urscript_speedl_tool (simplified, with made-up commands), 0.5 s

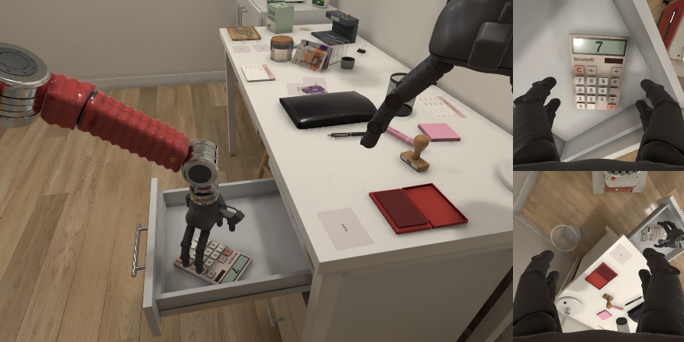R 196 189 286, 0 100 0, -83 0 55, 126, tips 18 -74 147, 18 74 147, -18 74 147, -18 -74 147. L -104 624 536, 0 100 0, -46 0 -89, 124, tips 18 70 147, 18 -70 147, -18 -70 146, -18 70 147. Camera 1191, 1 60 80, 100 -1 0

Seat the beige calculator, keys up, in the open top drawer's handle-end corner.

right: speedl(in_tool([0.000, 0.000, 0.000, 0.00, 0.00, 0.00]), a=5)
right: rq_move(0)
right: set_thumb([0.000, 0.000, 0.000])
right: set_index([0.000, 0.000, 0.000])
right: set_middle([0.000, 0.000, 0.000])
right: set_ring([0.000, 0.000, 0.000])
left: speedl(in_tool([0.000, -0.001, 0.063, 0.00, -0.01, 0.04]), a=5)
left: rq_move(4)
left: set_thumb([0.000, 0.000, 0.000])
left: set_index([0.000, 0.000, 0.000])
left: set_middle([0.000, 0.000, 0.000])
left: set_ring([0.000, 0.000, 0.000])
